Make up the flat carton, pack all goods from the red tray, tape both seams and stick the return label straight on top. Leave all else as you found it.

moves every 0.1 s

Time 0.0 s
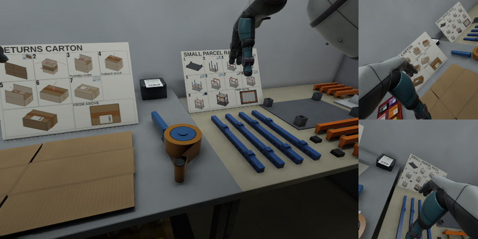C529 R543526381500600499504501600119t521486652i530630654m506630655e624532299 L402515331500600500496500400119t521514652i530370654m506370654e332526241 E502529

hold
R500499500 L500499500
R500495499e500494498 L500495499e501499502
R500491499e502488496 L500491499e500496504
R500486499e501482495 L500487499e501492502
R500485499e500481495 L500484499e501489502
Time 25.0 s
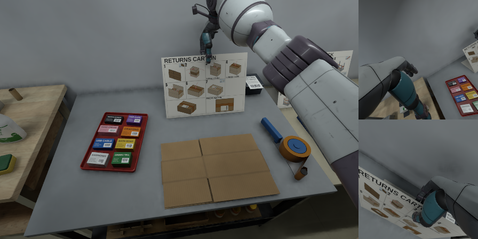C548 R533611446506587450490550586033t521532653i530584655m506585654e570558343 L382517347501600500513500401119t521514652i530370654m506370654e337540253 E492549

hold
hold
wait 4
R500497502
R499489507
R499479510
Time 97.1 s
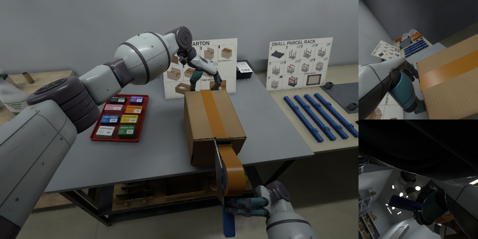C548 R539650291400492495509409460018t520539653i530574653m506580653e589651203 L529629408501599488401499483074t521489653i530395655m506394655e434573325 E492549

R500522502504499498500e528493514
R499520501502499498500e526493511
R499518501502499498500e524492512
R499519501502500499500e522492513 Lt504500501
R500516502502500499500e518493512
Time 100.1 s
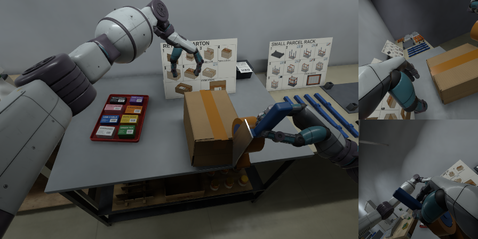C548 R555585320400506494493479598016t523539653i530576654m506576652e642613191 L508612419503598479401499483074t521489653i530395654m506394655e434561328 E492549

Rm501491496
hold
hold
L499501500
R500500501 L499501501
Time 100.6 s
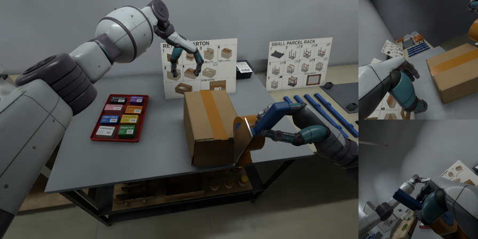C548 R555585321400505495494479598016t520539652i530576654m507576652e642613192 L508612419502598479401499483074t521489653i530395654m506394655e434560328 E492549

R499500501
L500500500
R500499500t498523492i499488496m500490496
hold
R502500499
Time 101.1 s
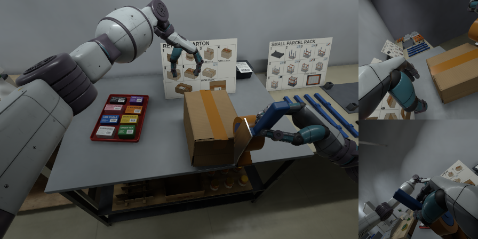C548 R554585321400505495494479598016t520539653i530576654m506576652e642613192 L508612419502598479401499483074t521489653i530395654m506394655e435560329 E492549

R517506491499496498500
R535514484498491496500
R544519496497489496500
R543519516497488496500e519491530
R540519536497488495500e528486553
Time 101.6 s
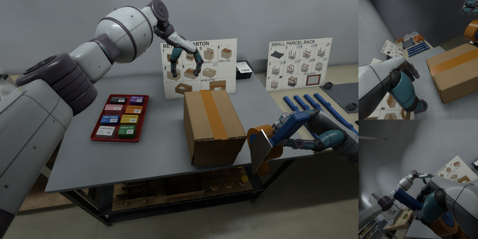C548 R570592320402509482481484597016t520539653i530576654m506576652e645611194 L508612419502598479401499483074t521489653i530395654m506394655e434561329 E492549

R538520547497488495500m500489495
R537519552498488495500
R536518550498489495500
R532515545498490495500
R527513539498492495500e515475556
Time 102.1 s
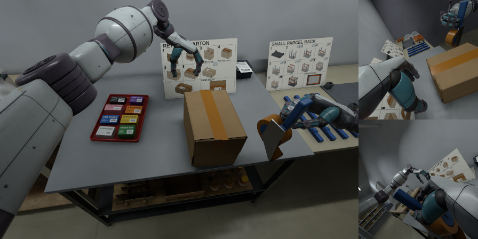C548 R588602342409515462460490591016t520539653i530576654m505575652e655604226 L508612419502598479401498483074t521489653i530395654m506394655e434560328 E492549

R523511536498493495500e510477551
R520510536499494496500e502486548
R517509536499495497500e493497547
R516509536499495497500e484509547
R514507538499496497500t500523492e477515549
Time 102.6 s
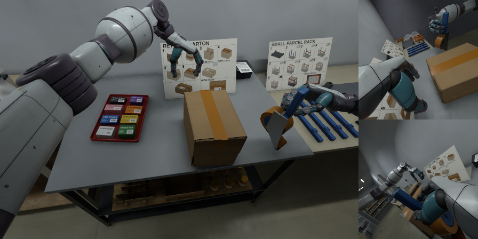C548 R599608360415518451450496586016t520539653i530576654m505576652e654599252 L508612419502598479401499483074t521489653i530395654m506394655e435560328 E492549

R511507539500496498500
R509506540500497498500
R508506541500497498500
R508506541500497497500
R507505539500497498500
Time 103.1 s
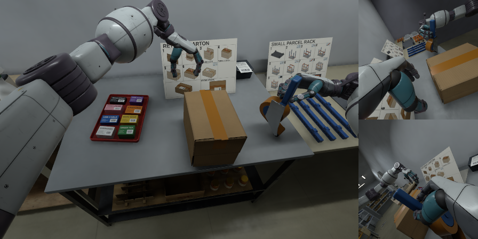C548 R604611380419520445444499583016t520539653i530576654m505576652e641601279 L508612419502598479401499483074t521489653i530395654m506394655e435560328 E492549

R504503525500498498500m501488494
hold
hold
R500498498
R499500499501499499500
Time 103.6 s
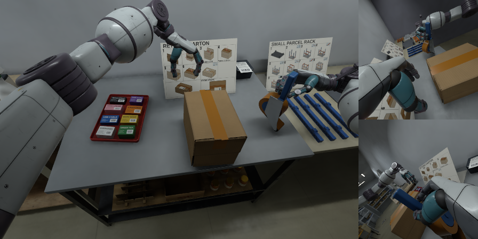C548 R605612387420521444442500582016t520539653i530576654m505575652e637599288 L508612419502598479401499483074t521489653i530395654m506394655e435560329 E492549

R490508498505496494500
R481516495510493488500
R478518492513490485500
R480516490514490485500
R483513489514490485500
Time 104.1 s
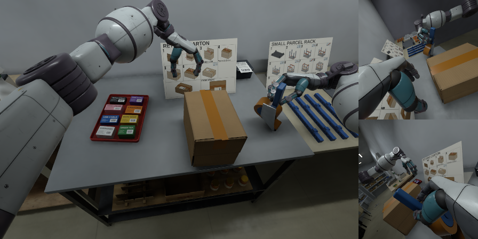C548 R598620383434544439432499574016t520539653i530576654m505575652e637599288 L508612419502598479401499483074t521489653i530395654m506394655e435560328 E492549

R486512488514489486500
R490513489515489486500
R492515490516489487500t501522492i500489496e510495491
R494517490516489488500
R496519490516489489500
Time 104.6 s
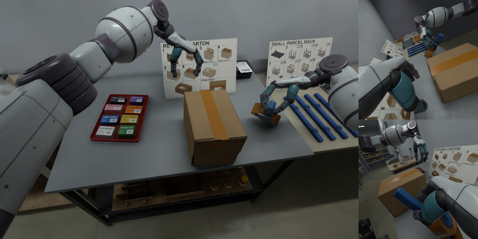C548 R593630378459572444419500559016t521539652i530576654m505575652e641597284 L508612419502598479401499483074t521489653i530395654m506394655e435560328 E492549

R500522491517489489500
R502525491517489490500
R504527491517489491500
R507529491518489492500t499521493i500487496m501487493
R509530492519489492500
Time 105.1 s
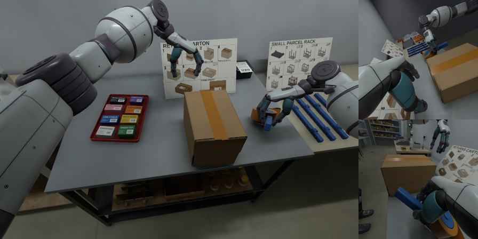C548 R596644374483591463409500542016t522540652i530577654m505575652e646598276 L508612419502598479401499483074t521489653i530395654m506394655e435560328 E492549

R510530493518489493500
R509528496517491494500
R507525498515493495500
R503522500512496496500e505502485
R500519502511498497500e504502487
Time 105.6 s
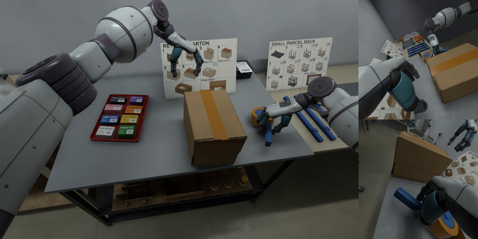C548 R600659373497599488404501529016t522539652i530577654m505575652e649599267 L508612419502598479401499483074t521489653i530395654m506394655e434561329 E492549

R499518503510500498500
R498517502509500498500
R499510501506500499500
hold
R500500500501500500500
